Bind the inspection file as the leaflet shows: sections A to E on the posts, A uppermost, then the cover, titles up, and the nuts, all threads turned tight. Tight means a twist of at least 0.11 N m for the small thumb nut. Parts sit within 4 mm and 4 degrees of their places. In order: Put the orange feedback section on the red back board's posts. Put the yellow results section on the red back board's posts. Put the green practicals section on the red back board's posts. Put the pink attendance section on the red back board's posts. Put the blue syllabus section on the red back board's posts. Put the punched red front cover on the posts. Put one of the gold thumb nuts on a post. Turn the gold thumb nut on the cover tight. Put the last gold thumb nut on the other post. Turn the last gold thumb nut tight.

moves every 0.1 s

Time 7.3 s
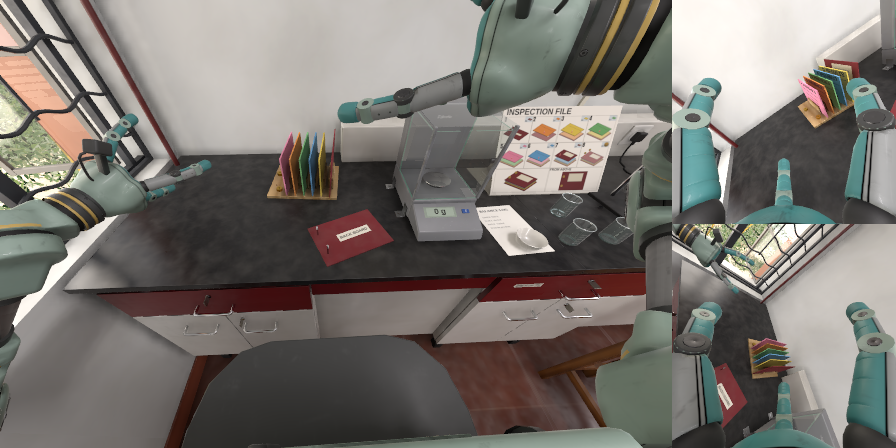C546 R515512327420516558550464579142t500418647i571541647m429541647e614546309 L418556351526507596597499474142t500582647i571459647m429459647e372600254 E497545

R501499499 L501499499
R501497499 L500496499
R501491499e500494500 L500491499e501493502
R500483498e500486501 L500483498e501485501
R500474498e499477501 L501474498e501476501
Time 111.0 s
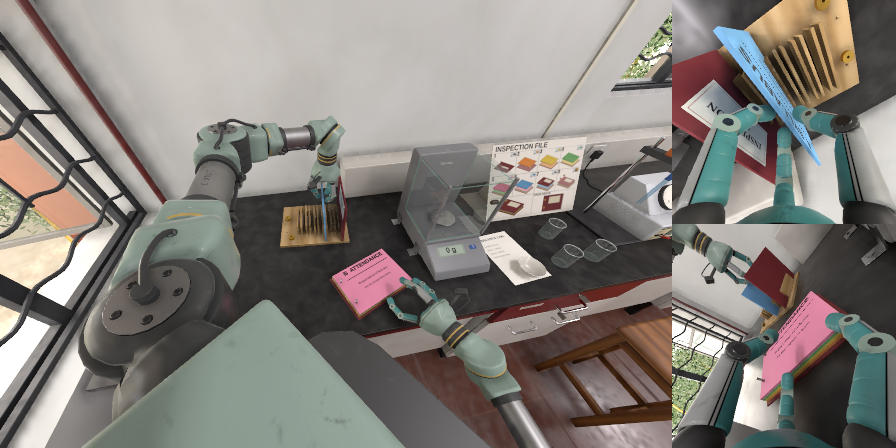C546 R551647334446510584514599497074t500484652i551530647m451534647e590630215 L489625413490599511401491489024t500520646i517490647m483490647e443555360 E543545

Rt500506497m498497500
R501498496t500506496m498497500
Rt500505497m498498500
hold
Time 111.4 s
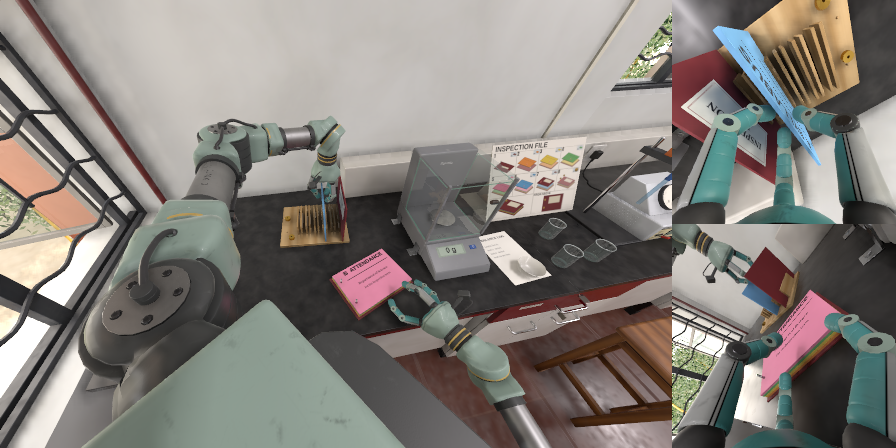C546 R551646333446510584514599497069t500491647i551529647m449531647e591630214 L489625413490599511401491489024t500520646i517490647m483490647e443555360 E543545

Rm499499500
hold
R501496498 Lt500496501i495503500m505503500
R502491496
R503482494501499500500 Lt500495500i495503500m505503500
R504473491502498502500 Lt500494499i495503499m506503499
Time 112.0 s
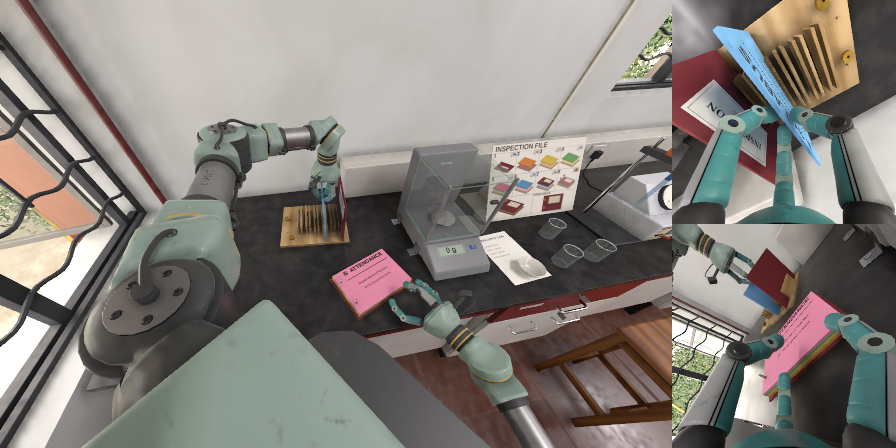C546 R552645332446510584514599497068t500492647i551529647m449530647e593629213 L489625413490599511401491489015t500516647i513493647m487493647e443555360 E543545

R503466489503495505500 Lt500494499i495503499m506503499
R501465488505490509500 Lt500495500i495503500
R499465489508485513500 Lt500501500i496502500m500500499
R498466490510481516500 Li495503500m499500500
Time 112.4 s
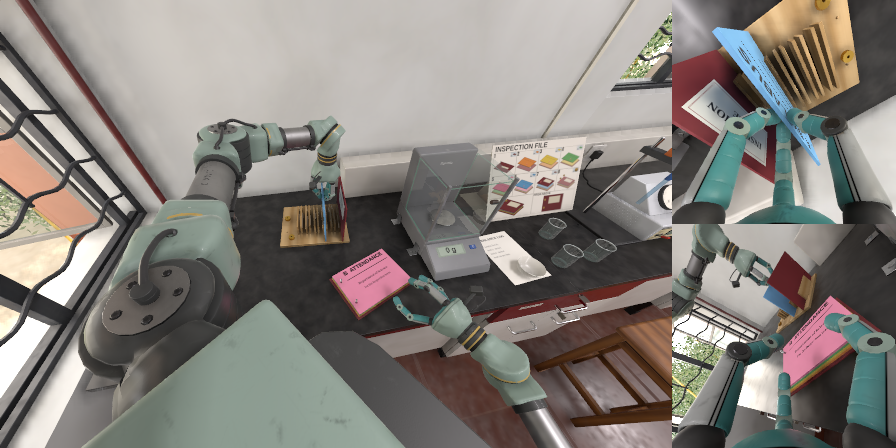C546 R552634329438502579506600502068t500492647i551529647m449530647e595627212 L489625413490599511401491489007t500513647i509494647m491494647e443555360 E543545

R499466492511480518500 Lt500501499i494504499
R501465493511479518500 Lt500488495i489507493m511507494
R502465494510479518500 Lt500479489i479513483m522513484
R504465495510478517500 L501497498t500473484i473516474m529517476
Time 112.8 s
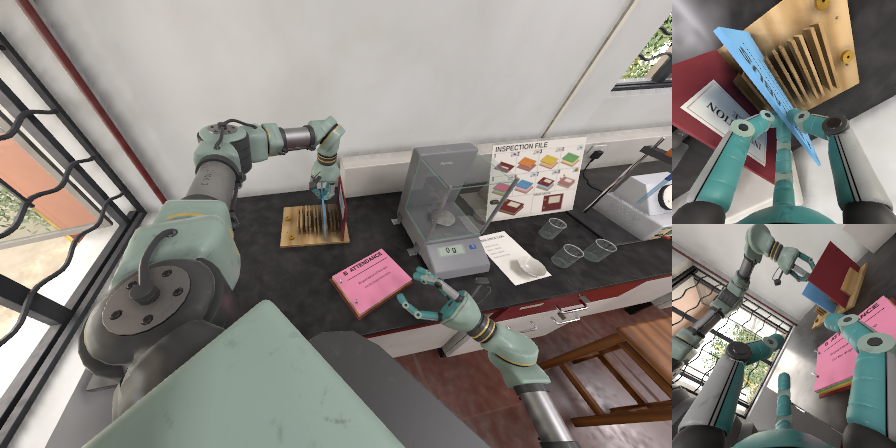C546 R552623327424480562484598513068t500492647i551529647m449530647e593627220 L489625413490599511401491489002t500512646i505496646m493495645e443555360 E543545

R505465496510477517500 L502491498t500476485
R506465497510477516500 L505483498t500476485i475517476m526516478
R506469498508479514500 L508473499
R506474498506484511500 L510465499
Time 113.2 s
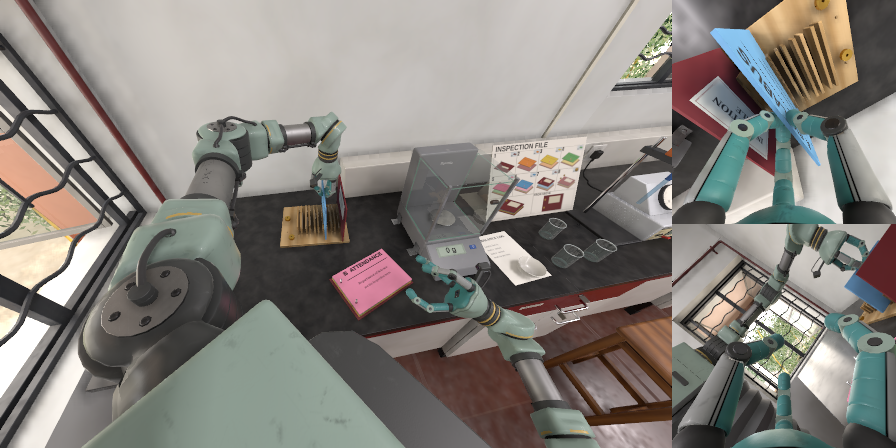C546 R553612325417460538463592516068t500492647i551529647m449530647e592621234 L490622413490599511401491489000t500511646i504496646m494495645e443554360 E543545

R505482498504489507500 L509455499
R503489498503494504500 L507445498
L505436498
L502430498
